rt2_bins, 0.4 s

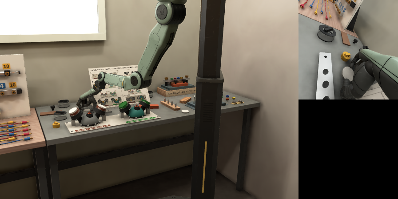R 661 -281 -7, 0 0 -100, 100 -2 0, 26, tips 22 25 129, 22 87 131, 8 53 81, -14 50 71. Base. Camera -92 1337 568, 19 -94 -27, -98 -20 0

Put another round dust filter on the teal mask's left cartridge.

0 128 128 133 128 128 128 216 128 128 127 128 127 127 128 128 126 128 129 125 128 128 128
